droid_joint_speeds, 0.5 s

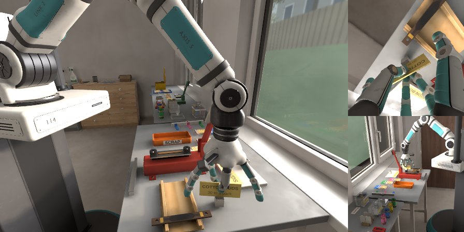R joints -1 46 95 0 39 -98, 627 9 62, 0 0 -100, -15 99 0, 2, tips 0 -6 146, 90 -29 145, 6 8 147, -6 8 147, -89 -29 146. Torso joints 653. Base. Camera 598 -365 386, -24 92 -32, 97 25 -2

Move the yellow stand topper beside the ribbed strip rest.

[0.00, 0.01, 0.00, 0.00, -0.01, 0.00, 0.98, 0.000, -0.018, 0.008, 0.000, 0.000, 0.000, 0.012, 0.019, 0.012, -0.014, 0.016, 0.011, 0.000, 0.000, 0.000, 0.000, 0.000, 0.000, 0.000]
